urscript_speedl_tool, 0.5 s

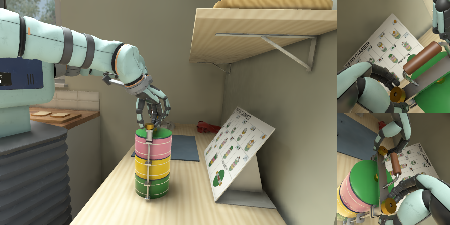R -54 141 542, 0 100 -1, 73 1 69, 31, tips 12 17 104, 20 61 105, 5 61 105. L -35 143 686, -1 100 -1, -100 -1 -5, 31, tips 12 -18 104, 20 -61 105, 5 -61 105. Base. Camera 1259, 1 19 98, 100 -4 0

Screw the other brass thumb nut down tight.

speedl(in_tool([0.000, 0.003, 0.000, 0.00, 0.00, 0.32]), a=5) # right
rq_move(235) # right
set_thumb([0.002, 0.028, -0.006]) # right
set_index([-0.002, -0.016, -0.004]) # right
set_middle([0.000, -0.015, -0.004]) # right
speedl(in_tool([-0.003, 0.002, 0.001, 0.01, 0.00, 0.33]), a=5) # left
rq_move(235) # left
set_thumb([0.003, -0.023, -0.006]) # left
set_index([-0.002, 0.015, -0.004]) # left
set_middle([0.000, 0.012, -0.006]) # left
set_base([0.000, 0.000, 0.000])
